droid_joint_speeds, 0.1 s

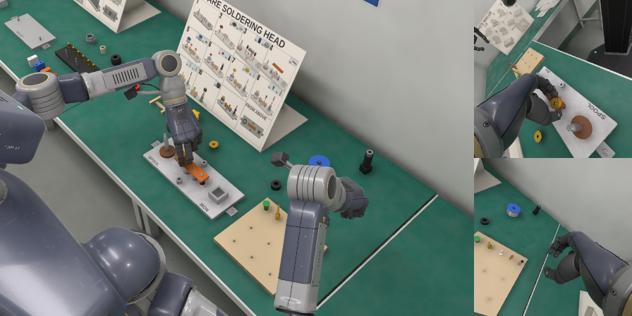R joints 76 75 -60 104 60 -91 31, 478 -396 191, 0 0 -100, 97 -26 0, 30, tips 15 24 124, 24 69 125, 6 69 125, -10 40 66, -22 39 59. L joints 14 80 -81 44 113 -92 -95, 539 53 57, 0 1 -100, 57 83 1, 31, tips 14 -24 125, 24 -69 125, 6 -70 126, -10 -41 63, -22 -40 57. Torso joints 506. Base. Camera -175 -587 1097, 56 37 -74, 54 -84 0

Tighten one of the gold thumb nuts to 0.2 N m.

[0.01, -0.01, -0.01, -0.01, 0.00, 0.01, -0.02, 0.68, 0.000, 0.000, 0.000, 0.000, 0.000, 0.000, 0.000, 0.000, 0.000, 0.000, 0.000, 0.000, 0.000, 0.000, 0.000, 0.80, -0.15, -0.15, 1.34, -0.53, 1.35, 2.24, 0.68, 0.000, 0.000, 0.000, 0.000, 0.000, 0.000, 0.000, 0.000, 0.000, 0.000, 0.000, 0.000, 0.000, 0.000, 0.000, 0.002, 0.000, 0.000, 0.00]
